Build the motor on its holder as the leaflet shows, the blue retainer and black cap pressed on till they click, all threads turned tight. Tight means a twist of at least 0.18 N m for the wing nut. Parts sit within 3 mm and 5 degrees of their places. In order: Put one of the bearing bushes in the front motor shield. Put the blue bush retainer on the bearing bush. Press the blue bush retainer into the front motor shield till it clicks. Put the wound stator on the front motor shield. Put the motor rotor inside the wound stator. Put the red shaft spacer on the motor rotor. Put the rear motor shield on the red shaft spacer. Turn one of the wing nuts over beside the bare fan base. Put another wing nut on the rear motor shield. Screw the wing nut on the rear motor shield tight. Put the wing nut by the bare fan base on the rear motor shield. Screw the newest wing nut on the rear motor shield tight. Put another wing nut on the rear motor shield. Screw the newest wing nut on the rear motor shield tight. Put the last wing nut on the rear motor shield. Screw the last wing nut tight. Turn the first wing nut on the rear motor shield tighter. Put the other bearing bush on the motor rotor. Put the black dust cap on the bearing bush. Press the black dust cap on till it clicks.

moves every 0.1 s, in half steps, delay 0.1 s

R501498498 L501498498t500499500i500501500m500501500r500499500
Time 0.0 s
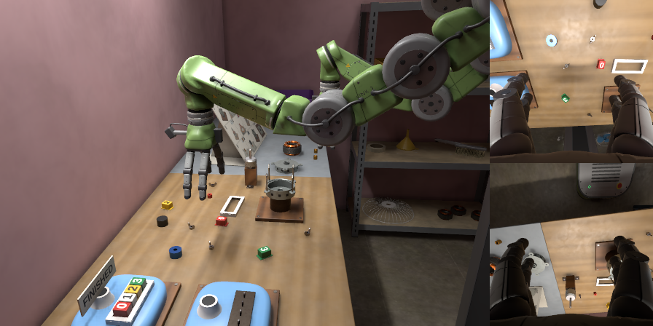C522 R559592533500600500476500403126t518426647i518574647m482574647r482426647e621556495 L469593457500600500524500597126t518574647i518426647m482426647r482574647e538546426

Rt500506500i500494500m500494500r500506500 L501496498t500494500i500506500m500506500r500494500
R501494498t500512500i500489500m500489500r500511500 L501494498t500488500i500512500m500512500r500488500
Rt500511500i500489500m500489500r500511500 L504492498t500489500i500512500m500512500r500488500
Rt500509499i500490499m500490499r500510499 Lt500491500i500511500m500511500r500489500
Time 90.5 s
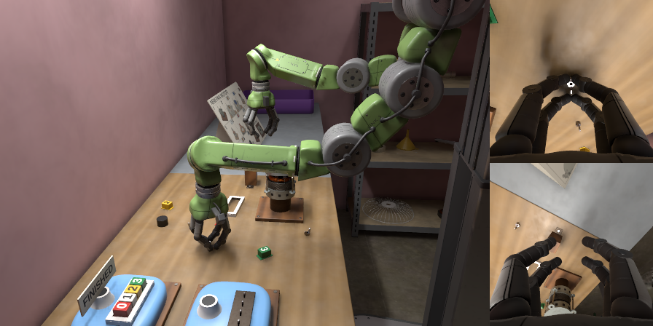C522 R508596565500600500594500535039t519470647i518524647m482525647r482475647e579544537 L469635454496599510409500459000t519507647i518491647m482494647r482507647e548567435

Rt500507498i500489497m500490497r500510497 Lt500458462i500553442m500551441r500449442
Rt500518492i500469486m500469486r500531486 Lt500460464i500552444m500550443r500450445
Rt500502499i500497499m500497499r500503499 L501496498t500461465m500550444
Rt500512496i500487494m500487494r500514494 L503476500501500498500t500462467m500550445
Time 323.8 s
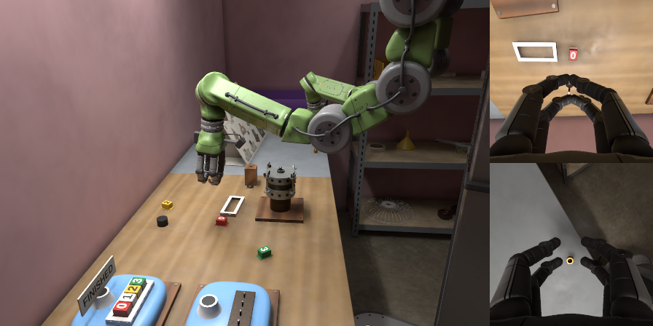C522 R572622628522594527579500438030t518477646i518523646m482523646r482477646e606562550 L471604485489599505479502402000t518502645i518491646m482497645r482505645e544560452

L571480524501440498500
L572478523501440498500
L573478524501440498500
L572478526501440498500
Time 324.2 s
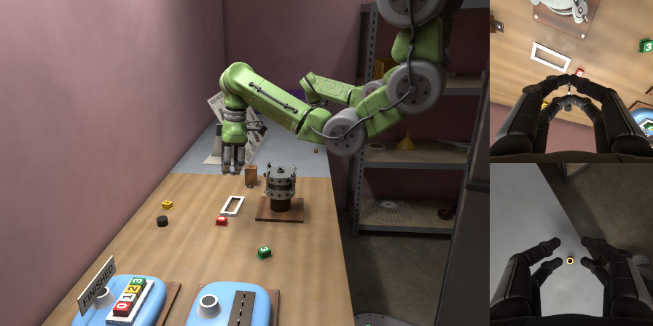C522 R572622628522594527579500438030t518477646i518523646m482523646r482477646e606562550 L485599490488599501522504403000t518502645i518491646m482497645r482505645e553562451

L571480524501442498500
Re499502502 L569478523502442501500e528490497
L571478524502440501500t500462467i500554442
L572478523503440500500
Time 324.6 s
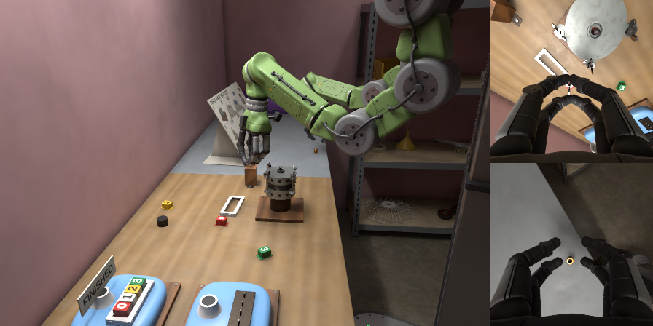C522 R572622628522594527579500438030t518477646i518523646m482523646r482477646e606563550 L498595495488599498556505417000t518502645i518492646m482497645r482505645e561562451

L572480523501442498500
L569478523500442500500
L569478523500442500500
L569480523502442501500
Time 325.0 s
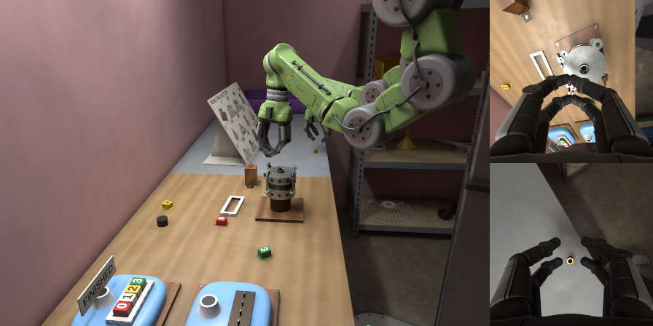C522 R572622628522594527579500438030t518477646i518523646m482523646r482477646e606563550 L514590501489599493588506453000t518502645i518492646m482497645r482505645e566559450

L566486520503444500500
L560496518501450498500
L544518513501462498500
L528540507500476500500
